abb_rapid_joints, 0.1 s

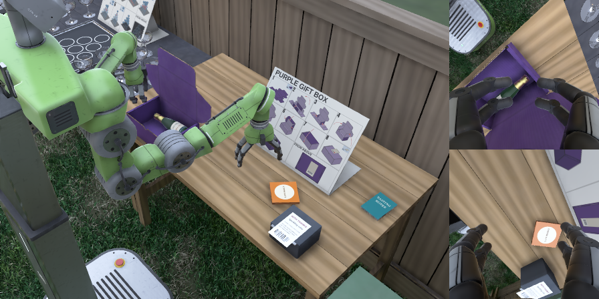R joints 9 0 77 31 50 -135 72, 558 -273 917, 3 0 -100, 86 -52 3, 122, tips 19 -69 147, 18 69 147, -18 69 146, -18 -69 147. L joints 11 -34 87 65 56 -140 -86, 460 265 926, 14 0 -99, 63 77 9, 36, tips 18 26 131, 18 -26 131, -18 -26 131, -18 26 131. Torso joints 695. Base. Camera -295 -1030 2033, 49 53 -69, 73 -68 0
T_ROB_R: MoveAbsJ [9.1,0.3,76.8,30.9,50.2,-134.5,72.2], vmax, fine, tool0;
T_ROB_R: g_MoveTo 122.4;
T_ROB_R: Set_thumb [18.6,-69.2,146.6];
T_ROB_R: Set_index [18.4,69.2,146.6];
T_ROB_R: Set_middle [-18.4,69.2,146.3];
T_ROB_R: Set_ring [-18.4,-68.7,146.6];
T_ROB_L: MoveAbsJ [11.1,-34.3,86.7,64.9,55.8,-140.4,-86.0], vmax, fine, tool0;
T_ROB_L: g_MoveTo 36.1;
T_ROB_L: Set_thumb [18.4,26.1,130.8];
T_ROB_L: Set_index [18.4,-26.0,130.8];
T_ROB_L: Set_middle [-18.4,-25.9,130.7];
T_ROB_L: Set_ring [-18.4,25.9,130.7];
Set_torso [694.7];
Set_base [0.0,0.0,0.0];

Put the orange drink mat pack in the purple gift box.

T_ROB_R: MoveAbsJ [13.9,9.9,69.5,26.2,48.1,-131.8,70.3], vmax, fine, tool0;
T_ROB_R: g_MoveTo 122.8;
T_ROB_R: Set_thumb [18.6,-69.2,146.7];
T_ROB_R: Set_index [18.4,68.6,146.5];
T_ROB_R: Set_middle [-18.4,68.9,146.2];
T_ROB_R: Set_ring [-18.4,-69.0,146.5];
T_ROB_L: MoveAbsJ [11.1,-34.3,86.7,64.8,55.8,-140.4,-86.0], vmax, fine, tool0;
T_ROB_L: Set_thumb [18.4,26.4,130.7];
T_ROB_L: Set_index [18.4,-26.0,131.2];
T_ROB_L: Set_middle [-18.4,-25.9,131.1];
T_ROB_L: Set_ring [-18.4,25.7,130.7];
Set_base [0.0,-0.1,0.0];
